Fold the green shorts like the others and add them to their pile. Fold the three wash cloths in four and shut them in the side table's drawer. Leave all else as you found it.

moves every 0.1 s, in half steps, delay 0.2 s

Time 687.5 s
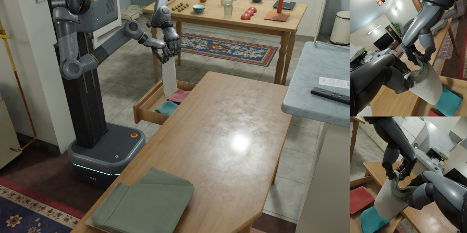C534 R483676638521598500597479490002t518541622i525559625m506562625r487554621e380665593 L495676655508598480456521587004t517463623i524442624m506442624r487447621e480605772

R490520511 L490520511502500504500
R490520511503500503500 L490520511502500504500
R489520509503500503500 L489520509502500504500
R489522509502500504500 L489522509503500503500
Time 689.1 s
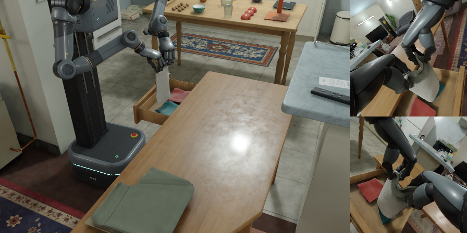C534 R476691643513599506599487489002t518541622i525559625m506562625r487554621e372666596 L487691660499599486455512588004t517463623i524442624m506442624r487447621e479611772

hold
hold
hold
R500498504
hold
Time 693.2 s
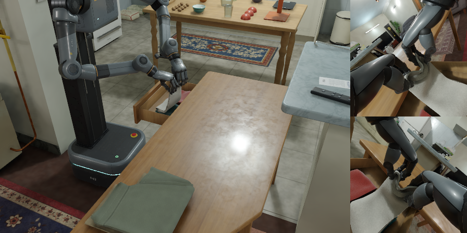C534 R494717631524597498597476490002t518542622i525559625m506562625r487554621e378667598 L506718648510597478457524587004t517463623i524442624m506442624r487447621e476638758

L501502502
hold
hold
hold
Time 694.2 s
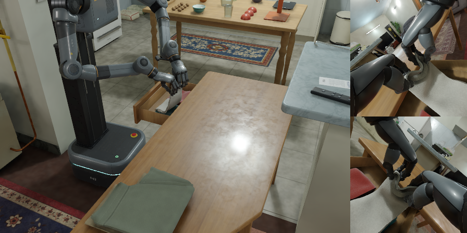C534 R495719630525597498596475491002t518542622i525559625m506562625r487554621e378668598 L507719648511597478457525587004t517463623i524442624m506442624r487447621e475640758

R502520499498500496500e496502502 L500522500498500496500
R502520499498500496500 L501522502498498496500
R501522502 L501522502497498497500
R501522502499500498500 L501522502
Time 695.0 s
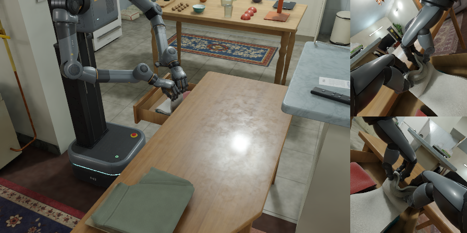C534 R495728630528596496595471491002t518542622i525559625m506562625r487554621e378669602 L506728647514596475457528586004t517463623i524442624m506442624r487447621e467650757

R494510507 L491510508
R489506509499500498500 L488508512497500499500
R485504511 L486506513
R484506514499500498500 L482508514499500498500
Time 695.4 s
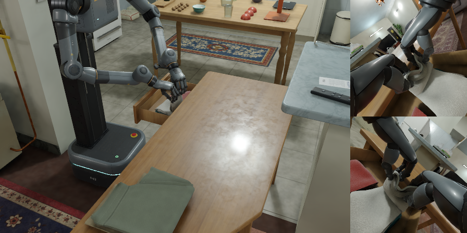C534 R494731631529596495595470491002t518542622i525559625m506562625r487554621e376670605 L505731649515595475458530586004t517463623i524442624m506442624r487447621e462654757

R482508514 L482508514499500498500
R484510514 L484510514
R486512513 L483510512
R486514513e488500503 L484514514
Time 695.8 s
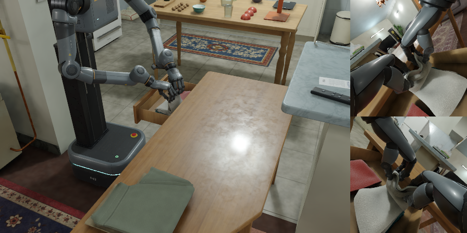C534 R491732633530595494595470491002t518542622i525559625m506562625r487554621e373671607 L501732651516595474458530586004t517463623i524442624m506442624r487447621e458656760

R483514512e488500503 L484516514
R483516512e487500506 L486516513
R484516514e488502507 L483516512
R486516513 L485518511
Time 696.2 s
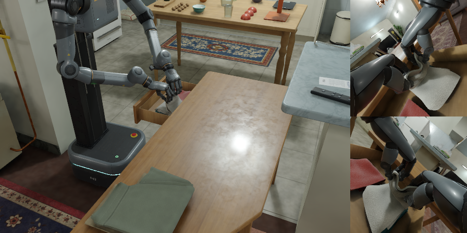C534 R487735635530595494595470491002t518542622i525559625m506562625r487554621e371671608 L498735654516595474458530586004t517463623i524442624m506442624r487447621e453658761

R486518513501500502500 L485520511501500502500
R487520510 L486520513
R489520509502500504500 L488520512501500502500
R492516508 L491518508501500502500
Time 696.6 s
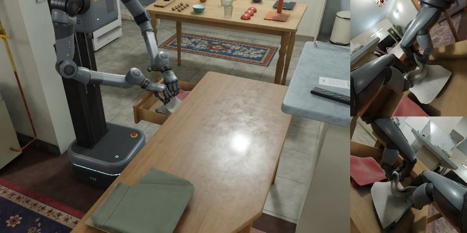C534 R484738638529595495595470491002t518542622i525559625m506562625r487554621e369672610 L494739656515595474458530586004t517463623i524442624m506442624r487447621e448661762

R494514507501500502500 L493514505501500502500
R495512504501500502500 L497512503501500502500
R497510503 L499510503503500501500
L499506503
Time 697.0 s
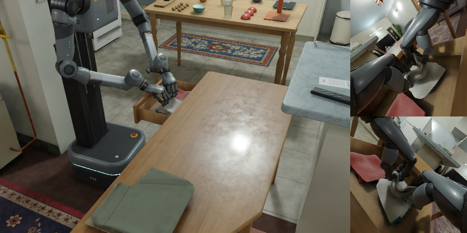C534 R482742639528596496596472491002t518542622i525559625m506562625r487554621e369672612 L492742657514596475458529586004t517463623i524442624m506442624r487447621e445662762

hold
hold
hold
R498502501502500504500t503523489i499482493m500490496r500501500 L499502503502500504500t501488496i499507498m500503499
R496504502504500505500t501511496i499490496m500494498r500504500 L500504504502500505500t500495498i500503499m500501499r500496500
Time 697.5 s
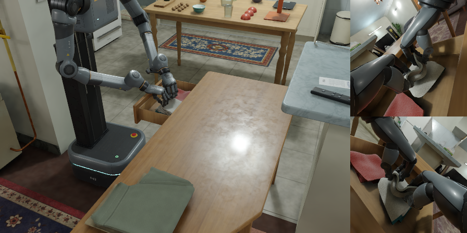C534 R482743639527596496596472491002t518542622i525559625m506562625r487554621e369672612 L492743657514596476458528586004t517463623i524442624m506442624r487447621e445662761

R496504502504502505500t500496501i500499499m500498499r499507500 L501504506503498507500t500503500i500498500m500497500r499493500
R496502502503502507500t499491502i500502500m500499500r499507500 L498504505505498507500t499505500i500497500r499492500
R497502503503502507500t499487502i500505500m500502500r499507500 L498504505505500507500t500508500i501494500m500494500r499492500
R496502502504500505500i500503500m500501500r500503500 L498504505504500505500m500496500r500496500
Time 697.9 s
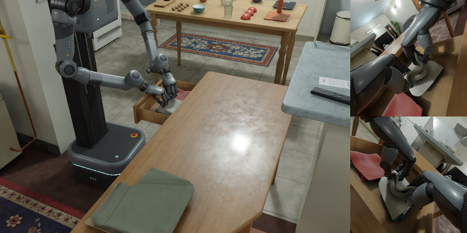C534 R481743639524597498596476489005t517539622i525560625m506562625r486558621e369672611 L492743658510597478456524586008t517465623i525441624m506440624r486442621e451659762

R496502502504500505500t500491501i501506500m500505500r500505500 L498504505504498505500t500506500i501495500m500495500r500495500
R496502502503502507500t500499500i500501500m500502500r500502500 L499502507505498507500
R496502502503502507500t500497500i500505500m500506500r499506500 L499502507503500507500t500504500i500496500m500496500r500495500e535478496
R495502502503502507500t500500499i500501500m500502500r500502500 L498502505503500507500m500497500r500496500e531480495
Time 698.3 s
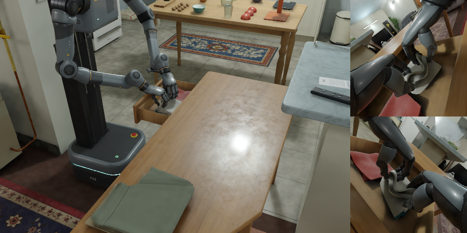C534 R480743639520598501597480488019t517528624i525564625m506563625r486563621e369672610 L491744659507598481455520587019t517472623i525435624m506435624r486436621e454657762

R495502502502502505500t500495500i501505500m500506500r499506500 L498502505505498507500t500504500i500496500m500496500r500495500e525484493
R495502502504500505500t500499500i500501500m500501500r500501500 L496502506504500505500
R496500502505500507500t500494500i501506500m500506500r499506500 L497502508504500505500t500505500i500495500m500495500r500496500
R496500502503502507500t500498500i500502500m500501500r500501500 L497502508505498507500i500497500m500497500
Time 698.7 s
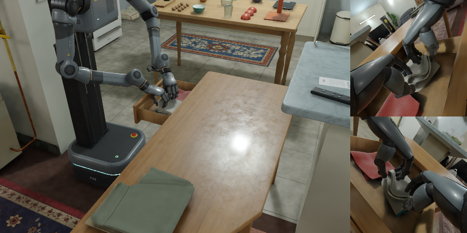C534 R479744640516599503598485486025t517526624i525567625m506568625r486568621e370671609 L490744660502599484453515587027t517475623i526431624m506431624r485431621e460653762

R496500502502502505500t500494500i501506500m500505500r500505500 L500500504503498507500t500504500i500496500m500496500r500496500
R496498502502500504500 L500500504502500505500
R500492500501500502500i500503500 L502494504
R499486498 L502486505
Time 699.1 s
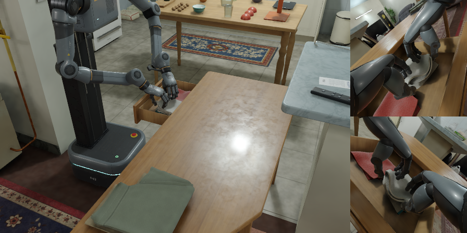C534 R478744640511599506598490485034t516522624i526572625m506572625r485572621e370671608 L490744661498599487451511587036t517480623i526427624m506427624r485427621e464650761

R498480496 L504478505
R498476496 L504476505
R500472496 L506472504
R502472495e499492477 L508472503
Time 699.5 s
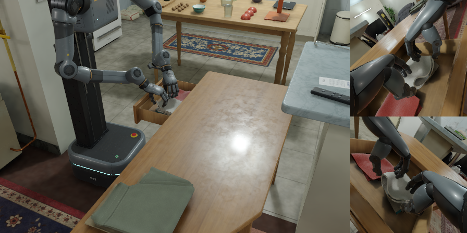C534 R477741639511599506598490485040t516518624i526575625m506575625r485575621e369670606 L490741662497599488451510587039t517481623i526425624m506425624r485425621e467647762

R501482497e500494480 L505482502
Re499496492
R501500502
hold
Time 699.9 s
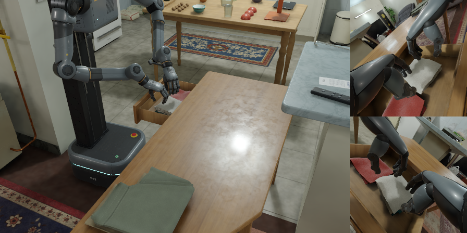C534 R477735638511599506598490485040t516518624i526575625m506575625r485575621e369669603 L491736662497599488452510587039t517481623i526425624m506425624r485425621e469643764

hold
R500492500 L500490504501500497500t500499500r500501500
R500482500 L501478506500502496500t500498500i500502500m500502500r500502500
R499472498499500498500 L501468508499504492500t500494500m500501500e512476512
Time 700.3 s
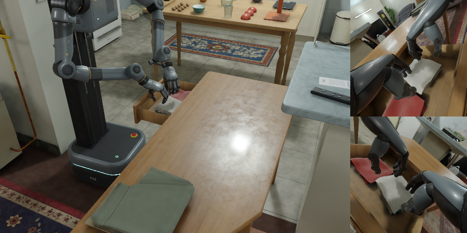C534 R477734638511599506598490485040t516518624i526575625m506575625r485575621e369669602 L491735662498599488452510587039t517481623i526425624m506425624r485425621e470642764

R498466496498500496500 L500460511500504489500t500499500i500501500m500502500r500503500e511472515
R498460495498500496500 L499456513501504488500t500497500i500502500
R499456492498500495500 L496456515501506488500t501489498i499507499m500504499r500503500
R499456492498500495500 L495460518499506487500t500498500i500504500m500504500
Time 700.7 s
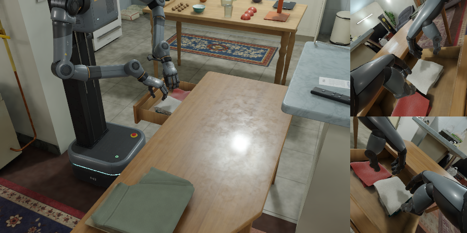C534 R477728637512599506598489485040t516518624i526575625m506575625r485575621e368668601 L492728664504599488454513588034t517478623i526427624m506427624r485427621e471638767

R498456490497500497500 L497464519499506487500t500495500i500503500m500502500r500504500
R498458490497500497500 L495472519501506487500t500504502i500499501
R500460489498500496500 L495480519500506485500t500500501i500501500r500504500
R499462487498498496500 L490490522500508480500t501489497i499507498m500504499
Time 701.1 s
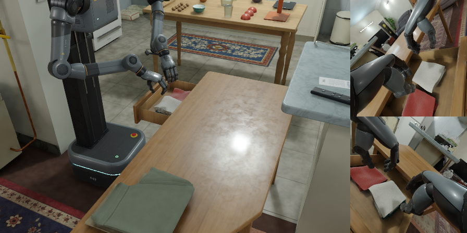C534 R477718635516599504598485485040t516518624i526575625m506575625r485575621e365666598 L491719667513598488460516590025t517473623i525431624m506430624r485431621e470633773

R499462487498498495500 L483494525500512474500t500497500i500504500m500504500r500503500
R497462484498500495500 L477496532500512470500i500503501
R497462484498500496500 L469500538500512470500t499502502i500501501m500503501r500503500e463504531
R498462481498500496500 L465500539500514470500i500502500m500504500
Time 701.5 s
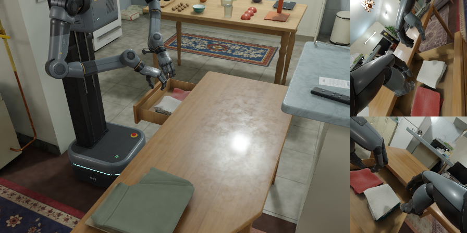C534 R476709631520598503597481486040t516518624i526575625m506575625r485575621e363664594 L488716673531594487471523593018t517469623i525435624m506433624r486435621e463633780

R499462478498500495500e492482473 L461502541500514470500t500494499i500504499m500501500r500503500
R500464476e491480474 L459502542500514470500t500498500i500502500m500502500
R500466474497500497500e490482476 L459502540499514468500t501494499i500502500m500501500
R499466472496500495500e488482477 L462504538499514468500t501486496i500506498m500504499
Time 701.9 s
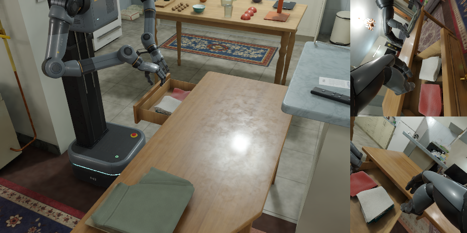C534 R476700626523597501597478487040t516518624i526575625m506575625r485575621e361661590 L480715681550585483487527595013t517467623i525439624m506436624r486438621e455632787

R499466472498500495500e485480476 L467506534500512470500t500499500i500501500m500501500
R501466471498500496500 L472506530501512471500t500505501i500499501m500502501
R499468468498500496500 L474510526501512471500
R500468465498500495500 L477514523501512471500m500501500
